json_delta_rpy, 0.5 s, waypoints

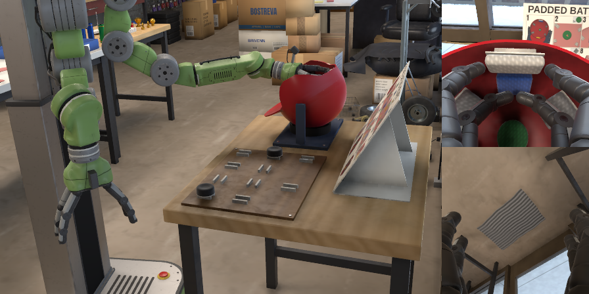R 261 -550 95, 0 0 -100, 78 63 0, 126, tips 18 -74 147, 18 74 147, -18 74 147, -18 -74 147. L 724 284 181, 97 -19 -18, -19 -98 0, 71, tips 19 42 146, 18 -45 147, -18 -10 140, -18 9 140. Base. Camera 729 -1447 629, -20 91 -36, 98 19 -6

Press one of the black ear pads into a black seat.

{"right": {"position": {"x": -0.5, "y": -0.2, "z": 0.1}, "rotation": {"roll": 0.0, "pitch": -0.1, "yaw": 0.0}, "middle": {"middle_x": 0.0, "middle_y": -0.1, "middle_z": 0.0}, "ring": {"ring_x": 0.0, "ring_y": 0.1, "ring_z": 0.0}}, "left": {"position": {"x": -52.8, "y": -4.2, "z": 54.7}, "rotation": {"roll": 17.3, "pitch": -4.2, "yaw": -8.4}, "thumb": {"thumb_x": 0.0, "thumb_y": -1.3, "thumb_z": 1.1}, "index": {"index_x": 0.0, "index_y": 0.6, "index_z": 0.1}, "middle": {"middle_x": 0.0, "middle_y": -29.2, "middle_z": 6.5}, "ring": {"ring_x": 0.0, "ring_y": 29.2, "ring_z": 6.5}}, "base": {"forward": 0.1, "left": 0.0, "turn_left": 0.0}}
